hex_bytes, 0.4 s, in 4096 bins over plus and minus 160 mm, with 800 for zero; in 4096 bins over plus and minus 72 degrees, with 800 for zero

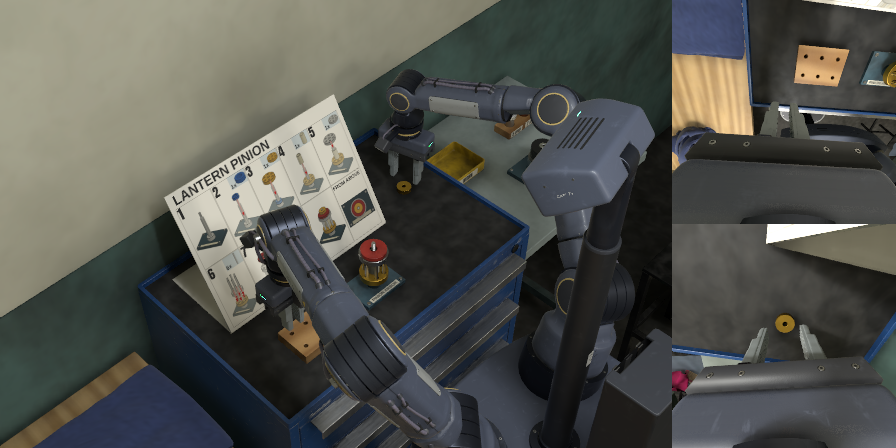R 103 1452 1548, 0 100 -1, -86 0 52, 45. L -118 1342 1068, 0 100 0, 72 0 69, 15. Base. Camera 1504, -2 72 69, 100 3 0

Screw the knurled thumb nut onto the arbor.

816810921800800800975800800800800800800DE1800800800
